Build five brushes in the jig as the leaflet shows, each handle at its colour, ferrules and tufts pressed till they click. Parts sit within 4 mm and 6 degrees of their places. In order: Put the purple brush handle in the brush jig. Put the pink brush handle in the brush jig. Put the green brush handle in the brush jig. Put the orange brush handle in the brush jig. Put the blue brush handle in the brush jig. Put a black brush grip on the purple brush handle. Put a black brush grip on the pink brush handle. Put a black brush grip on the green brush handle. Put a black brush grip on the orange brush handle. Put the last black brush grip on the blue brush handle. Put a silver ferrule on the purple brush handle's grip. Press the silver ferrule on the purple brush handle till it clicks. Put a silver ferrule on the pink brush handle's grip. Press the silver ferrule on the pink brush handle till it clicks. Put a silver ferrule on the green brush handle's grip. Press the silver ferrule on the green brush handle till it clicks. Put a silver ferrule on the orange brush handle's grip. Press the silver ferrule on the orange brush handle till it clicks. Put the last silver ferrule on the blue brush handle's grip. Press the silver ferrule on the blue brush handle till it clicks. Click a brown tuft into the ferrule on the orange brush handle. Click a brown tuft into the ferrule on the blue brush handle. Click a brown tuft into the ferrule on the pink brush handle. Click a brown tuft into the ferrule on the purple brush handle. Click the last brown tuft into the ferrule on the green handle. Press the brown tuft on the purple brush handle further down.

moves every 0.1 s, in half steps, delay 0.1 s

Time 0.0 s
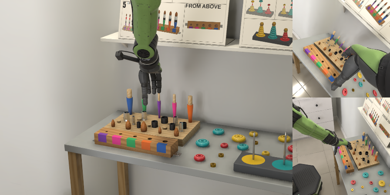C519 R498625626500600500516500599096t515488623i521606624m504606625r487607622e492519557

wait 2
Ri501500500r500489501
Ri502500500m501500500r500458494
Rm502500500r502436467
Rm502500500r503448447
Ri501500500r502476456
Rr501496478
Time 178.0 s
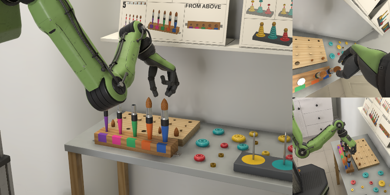C519 R509624635497599485594508533025t515527624i524567626m506567626r490540565e470601567

R461494547502466502500t501512497i500493499m500493498r500501498
R459504549502464502500t500501500i499500500m500499500r500500501
R457512551502466502500t501506498i499497499m500496499r500500499
R452520554503466505500t499493502i500503501m500503501r500500502
R448528557503466505500m500502501
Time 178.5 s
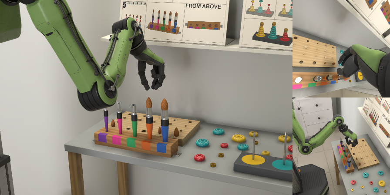C519 R499623648500599485579509560015t516534623i523564625m506564624r490540565e462606576

R443536561503466506500r500500501
R437544560503466506500
R435552560503468508500
R436558556503472508500
R436562552501474506500
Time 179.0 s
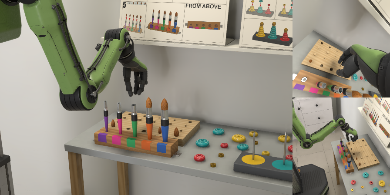C519 R483634664498599487555512582021t515529624i523565625m506565625r490540566e446609586

R437566550501474506500
R441568544501476504500
R449568535501480504500
R463556523502486502500
R474540515502490500500
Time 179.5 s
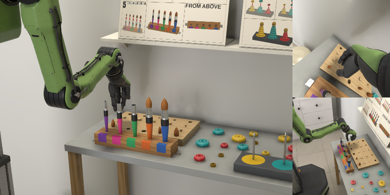C519 R467652677496599486534514593021t515529624i523565625m506565625r490540566e434610594

R485526506
R494514503
hold
R498502502500500500500
hold
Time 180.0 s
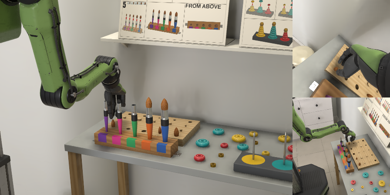C519 R464659679496599487530514595021t515529624i523565625m506565625r490540566e432610595

R500500500
hold
hold
R500514498
R498528498t500505500i500496500m500496500
R498534498t500506500i500495500m500495500
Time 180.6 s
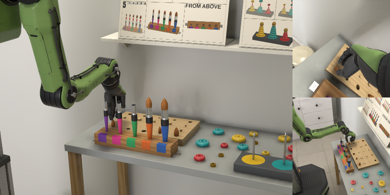C519 R464661679496599487530514595021t515529624i523565625m506565625r490540566e432610595

R498532498t500506500i500495500m500495500
R500520498500502500500t500505500i500495500m500495500
R500508500t500505500i500495500m500495500
R500502502500500500500t500501500i500494500m500495500
Rt500502499i500499499m500499499
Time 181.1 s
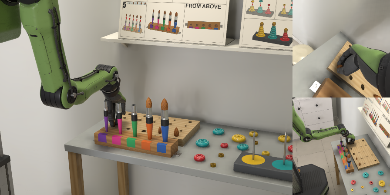C519 R463667678496599487530514594008t515535625i524558626m507558626r490540566e432610594

Rt501510497i499496498m500497498r500500499
Rt502518494i499494497m499494497r500500497
Rt503523492i498491497m499491496
Rt503521492i498490497r500500497
R500492500i498489496r500500497
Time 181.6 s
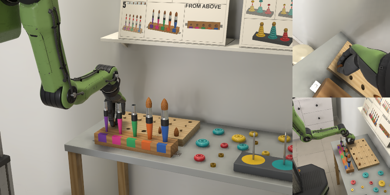C519 R463667678496599487530514594004t515538624i524558625m506557625r490540564e432610594

R500480500
R502458500t502518493r500500497
R506432499r500501497
R514414490500504500500
R521406477500510500500r500501497
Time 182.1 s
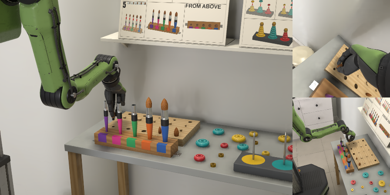C519 R464655678496599487530513594004t515538624i525558626m506557625r490541559e432610594

R524408459498516502500
R526418441498522502500
R524432427500526500500i497488495r500501499
R519448418500528500500
R513464423498526502500
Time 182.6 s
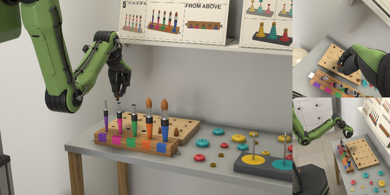C519 R470633663494599489548513587004t514538624i525558625m506557625r490542556e437611587

R508482441498520502500
R505494462498514500500
R503502480
hold
R500502498
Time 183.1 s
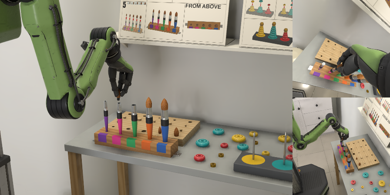C519 R472630652492599489559514579004t514538624i525558625m506557625r490543556e440612576

R500500498500502500500
hold
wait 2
Rt504518493
hold
hold
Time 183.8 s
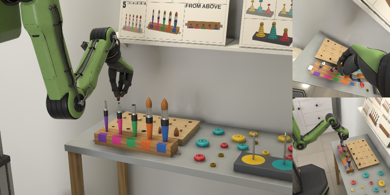C519 R472630651491599489560514579004t514538624i525558625m506557625r490543556e440612576

R500502500502498498500
hold
R500502500505498497500
R500502500505498497500i496487495
R498502498505498497500
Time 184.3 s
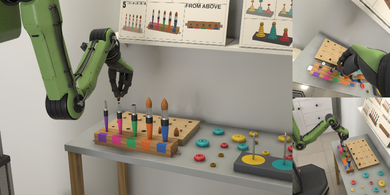C519 R472630652493599491559511580004t515538624i525558625m506556625r490543556e439612574

R498502498505498497500
R498502498505498497500
R498502498505496497500
R498502498505496497500
R500502500505498497500
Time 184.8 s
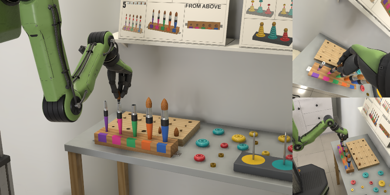C519 R472631651496600495557506582004t515538624i523558626m506556625r490543556e438612571

R500504500504498499500
R498508500504498499500
R498512500t502517493
R500514500
hold
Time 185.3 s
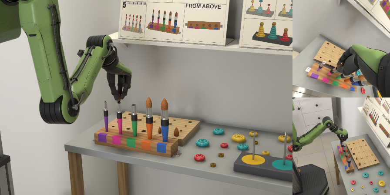C519 R471632651499600498556502583004t515538624i523558626m506556625r490543556e437612568

hold
hold
R500508498
R500514498
R500516498
